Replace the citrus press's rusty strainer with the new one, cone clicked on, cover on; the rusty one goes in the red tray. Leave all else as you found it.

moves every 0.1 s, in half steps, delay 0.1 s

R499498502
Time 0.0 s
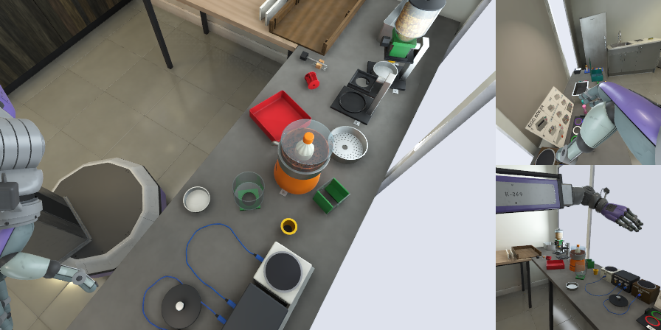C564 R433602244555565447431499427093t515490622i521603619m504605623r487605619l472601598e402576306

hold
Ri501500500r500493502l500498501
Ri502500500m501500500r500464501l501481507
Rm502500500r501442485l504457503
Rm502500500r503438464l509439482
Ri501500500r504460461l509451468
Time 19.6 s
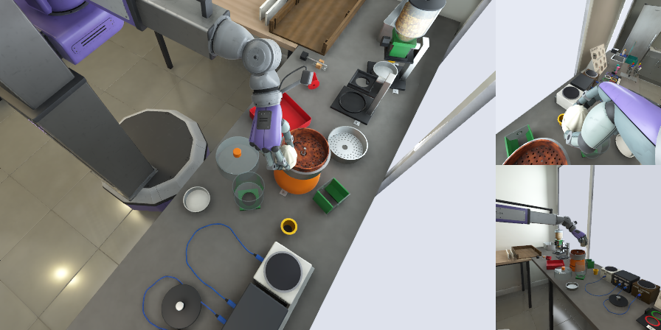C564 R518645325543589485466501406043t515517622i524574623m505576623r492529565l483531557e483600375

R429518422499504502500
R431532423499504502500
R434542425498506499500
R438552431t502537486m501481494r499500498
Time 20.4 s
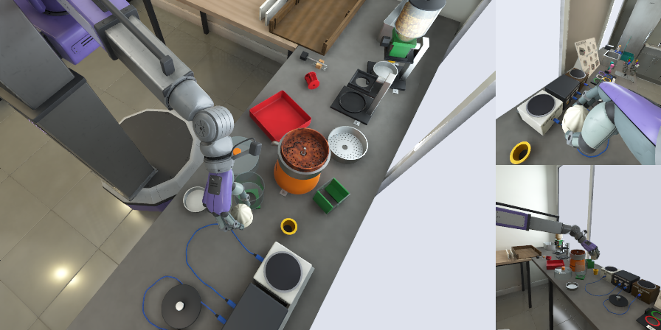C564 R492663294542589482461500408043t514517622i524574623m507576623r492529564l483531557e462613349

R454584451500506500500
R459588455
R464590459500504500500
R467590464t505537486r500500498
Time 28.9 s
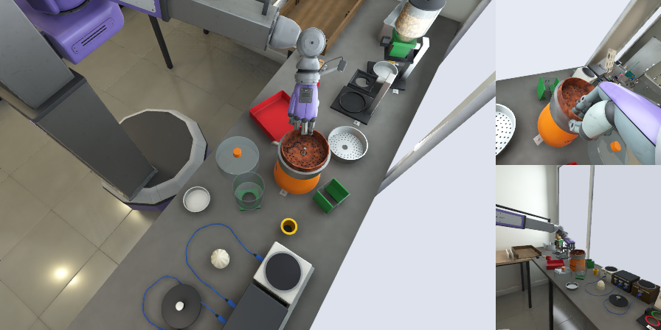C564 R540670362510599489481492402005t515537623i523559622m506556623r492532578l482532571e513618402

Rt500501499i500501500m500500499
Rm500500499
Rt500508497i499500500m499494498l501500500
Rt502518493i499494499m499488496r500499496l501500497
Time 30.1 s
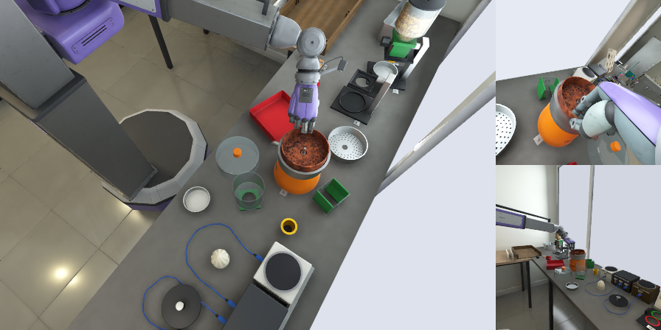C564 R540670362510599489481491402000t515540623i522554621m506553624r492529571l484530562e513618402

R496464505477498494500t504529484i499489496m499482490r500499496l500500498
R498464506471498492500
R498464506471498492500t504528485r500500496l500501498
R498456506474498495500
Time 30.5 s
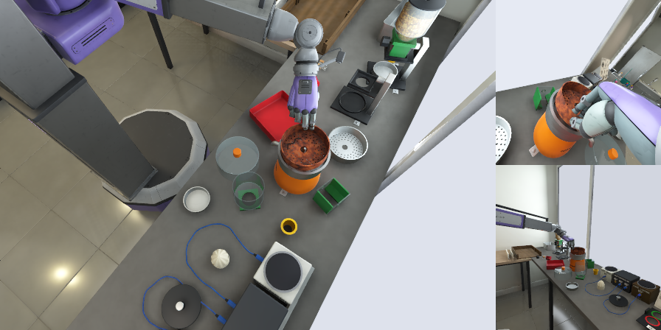C564 R540663362514596476482479404000t515542622i524556621m506554624r492528567l483530559e510617408

R497450508480498497500
R492450527487498497500t503528485r500500497
R486454553494498498500
R478468580498498499500
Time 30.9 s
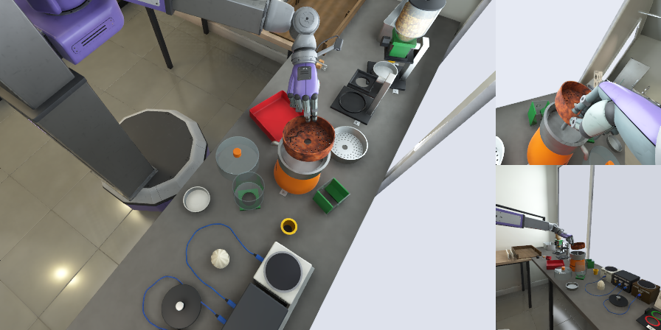C564 R540654364517591463482466408000t516542622i524556621m506554624r492529565l483531557e508614414

R473482596500496500500
R470492603500496500500
R470500603502494501500
R471516602502494501500
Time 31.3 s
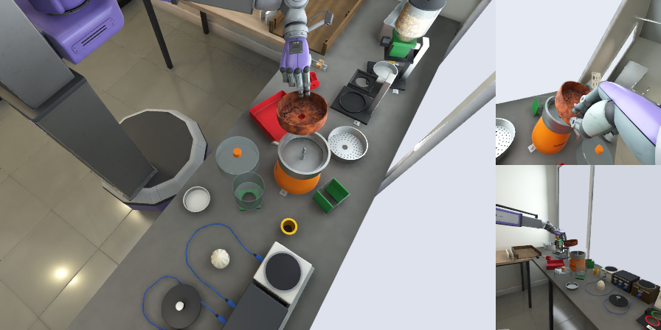C564 R535649382519591463484465408000t516542622i524556621m506554624r492528564l483531557e501610430

R473532599
R475552590500496500500
R479568578500494500500
R483584560502494501500i497487495l501500500
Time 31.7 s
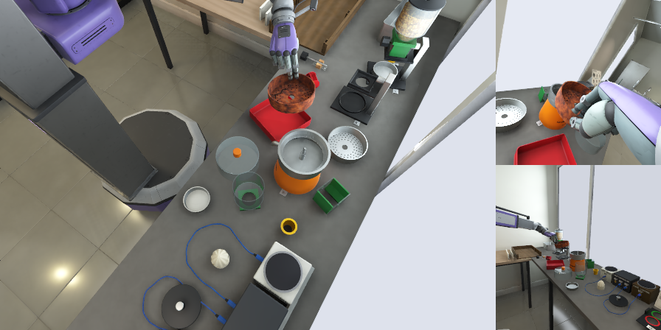C564 R529655402520591463488465407000t516542622i524556621m506554624r492528564l483531557e495615446

R487592549502496501500
R488594539502496501500
R490590533
R493578522500498500500
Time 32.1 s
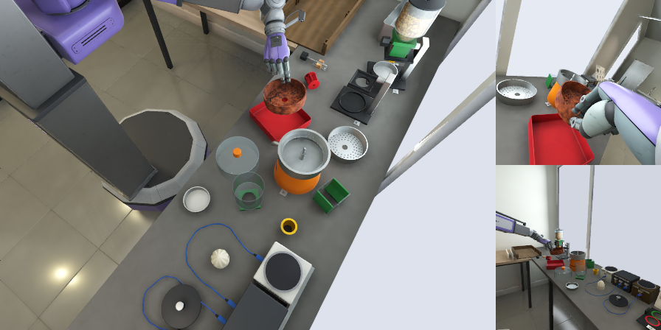C564 R527674413521591464491465407000t516542622i524556621m506554624r493528564l483531556e491631455

R496562515500498500500
R498534506
hold
R498498499
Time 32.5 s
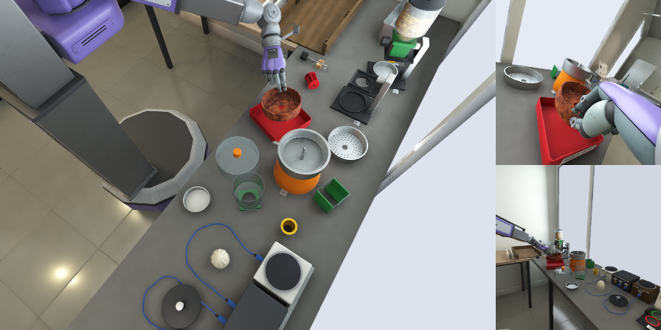C564 R526687416521591464492465407000t516542622i524556621m506554624r493528564l483531556e490642458

hold
hold
R503516500512502507500
R504534498523504513500
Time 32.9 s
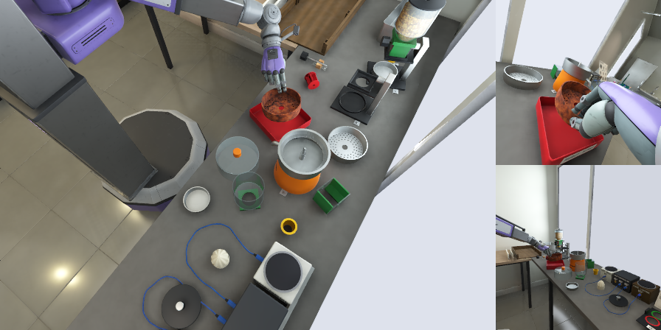C564 R526687416521591464492465407000t516542622i524556621m506554624r493528564l483531556e490642457

R505544497527504514500
R504544495524502514500
R501540498515502510500t503527486i496487495m498481489
R500530500
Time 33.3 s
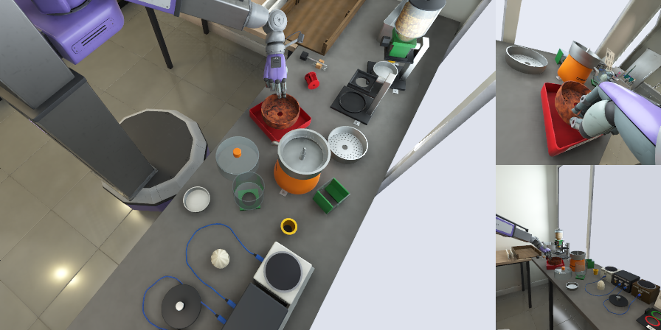C564 R526696416512597480492481402000t516542622i524556621m506554624r493528564l483531556e496643452

R498522499
R498516499
R497514500
R499514502
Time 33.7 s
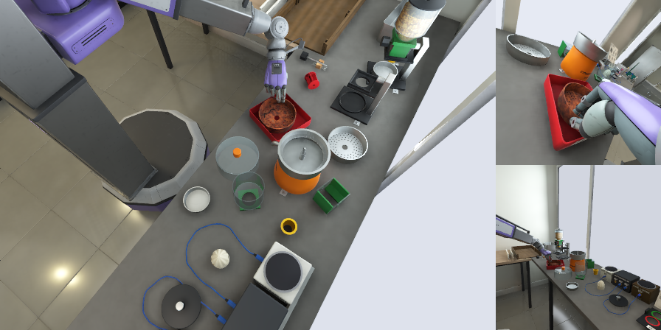C564 R526701416510598482492483402000t516542622i521556621m506553624r493528564l483531556e497647451

hold
R500502500
hold
hold
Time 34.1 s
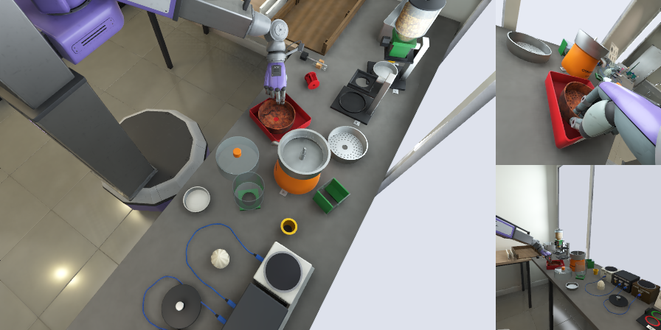C564 R526703416510598482492483402000t516542622i521556621m506553624r493528564l483531556e497649451

hold
Rt501521490i500489496m499487493
R500500500t500507497i500496499m500495498r500500499
Rt500499500i499500500m500501500r500500501
Ri499501500r499500500
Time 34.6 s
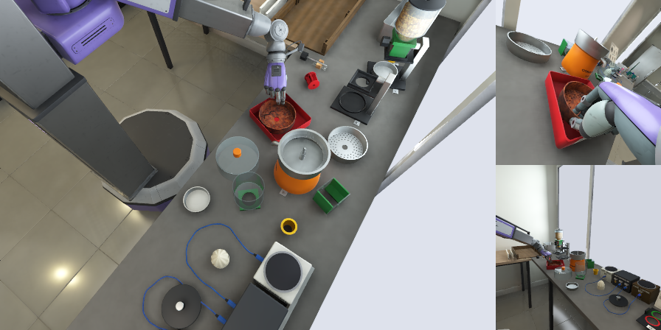C564 R526703416510598482492483402000t516541622i522557622m507554624r493528564l483531556e497649451

Rm500501500r500500499
R497496500t500500499i500501500r500500499
R497474500t500497500i500503500m500503500
R501448498500498500500t500491499i500510500m500509499r500500503l500500503
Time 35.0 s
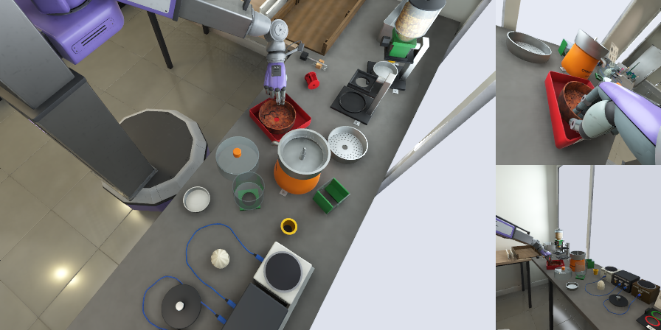C564 R526703416510598482492483402003t516539622i521558622m507555624r493528564l483531556e497649451

R509428489500488497500t499490500i501512501m499511499r499499505l499500508
R517422475498478493500t499493500i502510501m500507499r499502509l500500506
R532434456496470489500r499501506l500501509
R545454443494466488500i501501501r500501504l500501506
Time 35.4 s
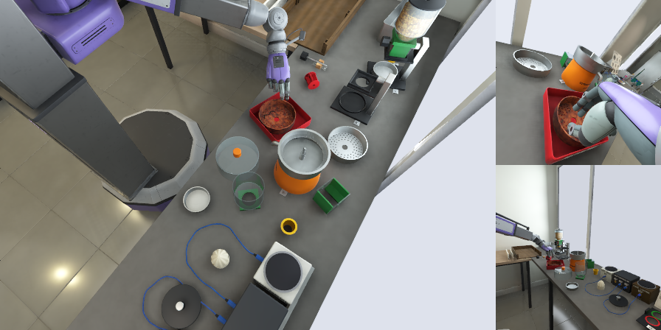C564 R529689413515597483502482402023t515530622i523570623m506565623r492529571l482531563e494638449

R551478436494464488500i501499500r500501503
R553494432494462488500i500498500r500501503l500501504
R556506429494462488500i500497500
R557512428494462488500i500497500r499501502
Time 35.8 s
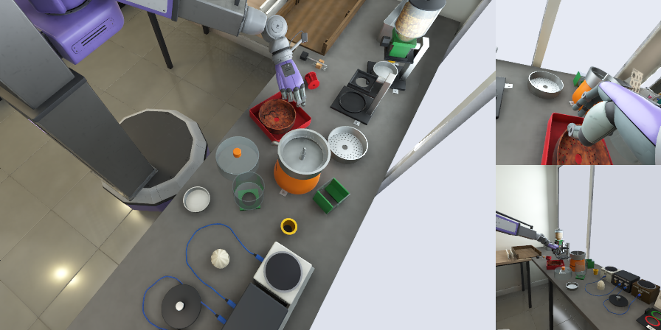C564 R540685399526595485525478406023t515529622i524570623m507565623r492530576l482531568e493635436

R554514431494468488500i500497500l500501502
R547514440495476491500i500497500
R528508464498486493500
hold
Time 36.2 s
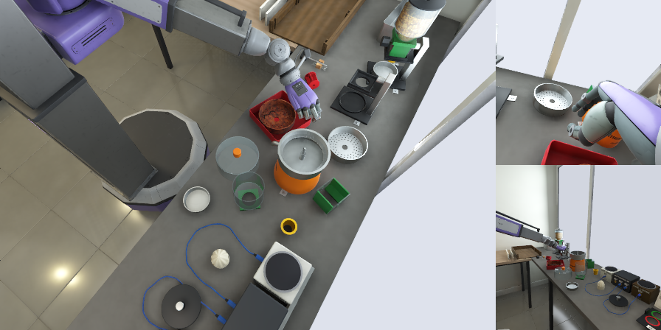C564 R551687386535593488542473413021t515529622i523566623m507565623r491531578l482532570e495640421

R501500498
hold
hold
hold
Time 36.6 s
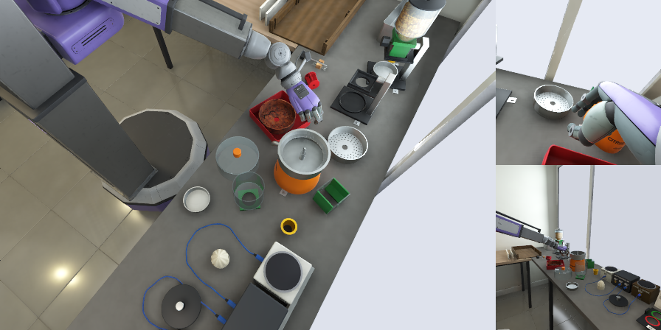C564 R551688386536593488543472414021t515529622i523565623m507565623r491531578l482532570e495641418

R524506501t500503500i500498500m500498500
R553516501t501505498i500497499m500497499l501500500
R576526501t500502500i500498500m500498500
R580532502
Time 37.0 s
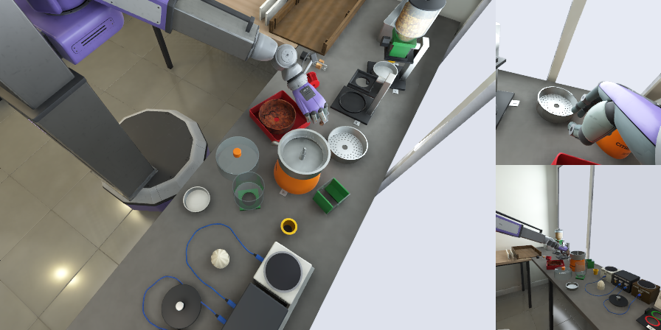C564 R558690386536593488543473414015t515533622i523563623m507563623r491531578l482532570e500642418

R574536503l500500501
R562540503
R537540501
R514540501
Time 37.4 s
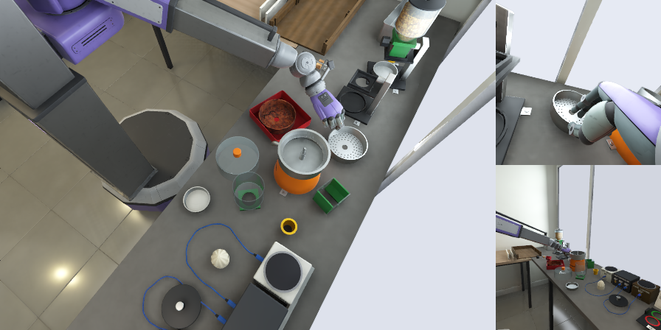C564 R573698386536593488543473414016t515532622i523563623m507563623r491531578l481532570e516650418

R502534501
R499524502
R497512500
hold
